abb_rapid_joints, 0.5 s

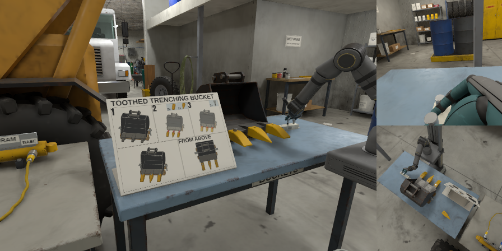R joints -43 35 -33 116 103 -40 23, 546 -43 66, 77 -14 -62, -18 -98 1, 6, tips 13 25 104, 14 50 106, 5 37 57. Torso joints 523. Base. Camera -302 1037 378, 86 -43 -27, -45 -89 0
MoveAbsJ [-43.3,35.5,-32.7,115.8,102.9,-39.8,23.0], vmax, fine, tool0;
g_MoveTo 5.6;
Set_thumb [12.9,24.9,104.5];
Set_index [13.6,49.6,105.5];
Set_middle [5.4,36.6,57.4];
Set_torso [523.2];
Set_base [0.0,0.0,0.0];

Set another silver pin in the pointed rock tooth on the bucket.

MoveAbsJ [-52.4,19.4,-29.2,123.3,106.7,-51.9,16.5], vmax, fine, tool0;
g_MoveTo 0.0;
Set_thumb [14.9,41.4,99.4];
Set_index [16.1,33.5,99.3];
Set_middle [5.4,36.6,54.0];
Set_base [0.1,-0.1,0.0];
